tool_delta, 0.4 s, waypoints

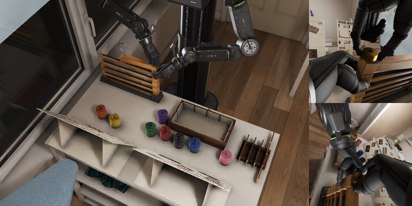R -40 1187 1168, 1 100 -1, 54 -1 -84, 13, tips 12 22 105, 12 59 105, 5 37 62, -9 34 56, -18 33 50. L -40 1254 1164, -68 64 35, 45 0 89, 23, tips 13 -19 104, 20 -54 106, 6 -55 105, -9 -36 47, -18 -35 43. Base. Camera 1463, -3 79 61, 100 4 0

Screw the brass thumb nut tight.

R500500500500500500487t502519495i502485496m500500495r500500497l501501497 L500500500500500500485t502481494i498512496m500506498r500501500l500500500 B500500500
